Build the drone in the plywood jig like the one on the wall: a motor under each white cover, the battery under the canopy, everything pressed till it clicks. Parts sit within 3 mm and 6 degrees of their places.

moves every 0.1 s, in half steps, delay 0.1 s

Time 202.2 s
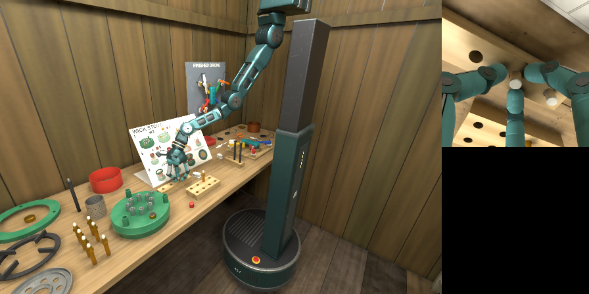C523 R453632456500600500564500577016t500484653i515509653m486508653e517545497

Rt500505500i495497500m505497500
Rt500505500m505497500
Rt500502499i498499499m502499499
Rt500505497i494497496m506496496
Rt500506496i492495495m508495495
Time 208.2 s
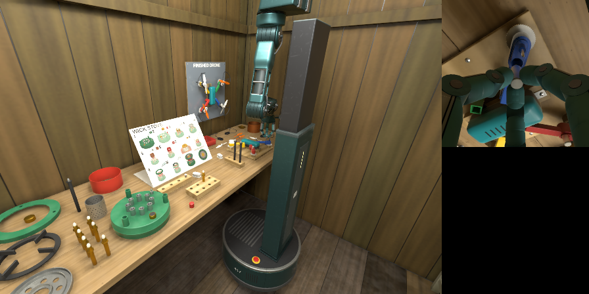C523 R583618572500600499482499402007t500489652i512507652m490506652e548556497

R500514500
R500514500
R500508500
hold
hold
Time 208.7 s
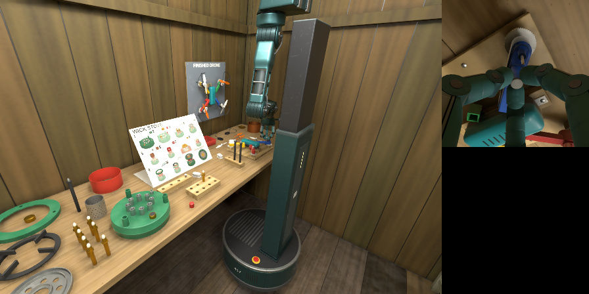C523 R583621572500600499482499402007t500489652i512507652m490506652e548556497

R500506500
R500514500
R500516500
R500514500
R500508500
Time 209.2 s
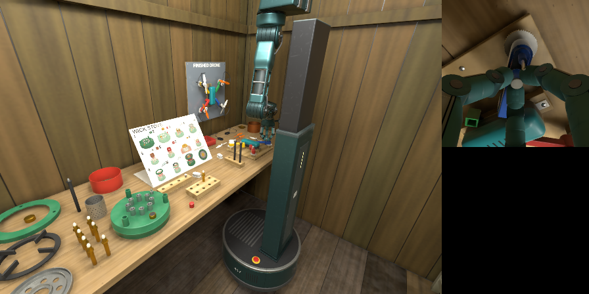C523 R583624572500600499482499402007t500489652i512507652m490506652e548556498

R500504500
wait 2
Rt500504498i495496497m505498497
Rt500501499i498499499m502499499
Rt500499500i501500500m499500500
Rt500499500i501501500
Rt500498500i502501500m498501500
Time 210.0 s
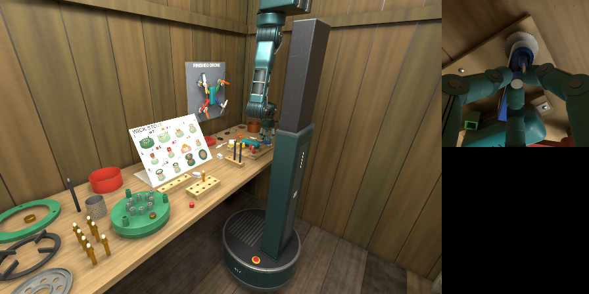C523 R583624572500600499482499402010t500487653i513508653m489506653e548556498

Rt500497500i502501500m498501500
Rt500495500i504502500m495503500
Ri502501500m496502500
hold
hold
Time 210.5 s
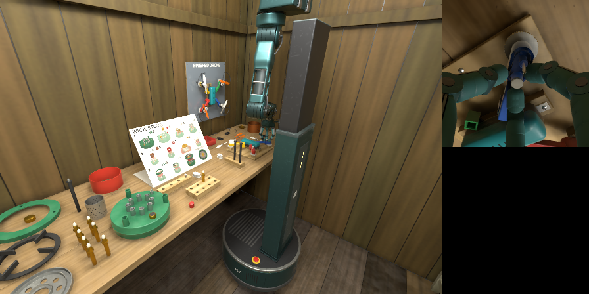C523 R583624572500600499482499402019t500482653i516509653m484509653e548556498

R500496500t500498500i502501500m498501500
R500478500t500492500i506504500m493504500
R496458502500498500500t500489500i510506500m490506500
R485448506500484500500t500491500
R470450511498468501500i505503500
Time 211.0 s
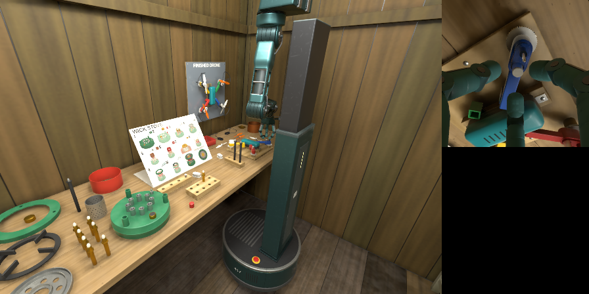C523 R581617572501600499487499401039t500472653i524514653m476514653e548556497

R455466517498454501500
R445482520500444500500
R439492516501440502500
R438498512501438502500
R436502508501438502500
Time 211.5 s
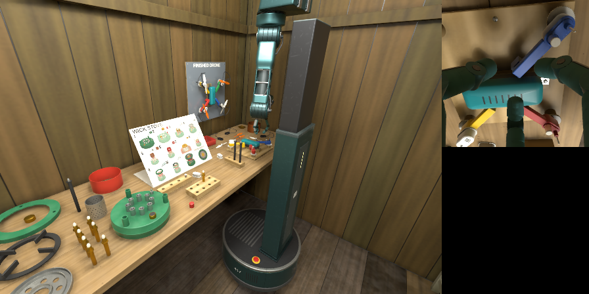C523 R566612576501600499538498408043t500470653i526515653m474515653e553557498

R437500506501438502500
R435500502499438503500
R435502496498438501500
R436500493500438500500
R437500491501438502500
